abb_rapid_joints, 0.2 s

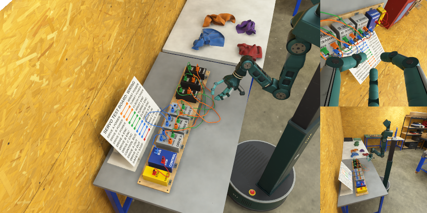R joints -29 -8 139 20 -109 -50, 293 285 272, 9 92 -38, -11 39 91, 33, tips 0 -25 153, 21 12 153, -22 13 153. Torso joints 806. Base. Camera -354 1190 1556, 49 -38 -78, -66 -75 -5
MoveAbsJ [-28.6,-7.6,139.0,20.5,-108.8,-50.5], vmax, fine, tool0;
g_MoveTo 32.8;
Set_thumb [0.0,-24.8,152.6];
Set_index [21.1,12.2,152.8];
Set_middle [-21.7,12.5,152.6];
Set_torso [805.6];
Set_base [0.0,0.0,0.0];

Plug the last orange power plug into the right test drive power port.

Stop;
